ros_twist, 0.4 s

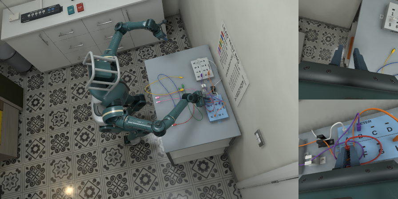R 708 -194 54, 75 1 -67, 0 -100 -2, 11. L 523 354 177, 44 0 -90, 0 -100 0, 29. Base. Camera 402 -819 1699, -6 41 -91, 97 -20 -16

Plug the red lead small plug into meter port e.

right_twist: {linear: {x: -0.001, y: 0.000, z: -0.011}, angular: {x: 0.00, y: 0.00, z: 0.00}}
right_gripper: {position: 0.000}
left_twist: {linear: {x: 0.000, y: 0.000, z: 0.000}, angular: {x: 0.00, y: 0.00, z: 0.00}}
left_gripper: {position: 0.029}
cmd_vel: {linear: {x: 0.000, y: 0.000}, angular: {z: 0.000}}
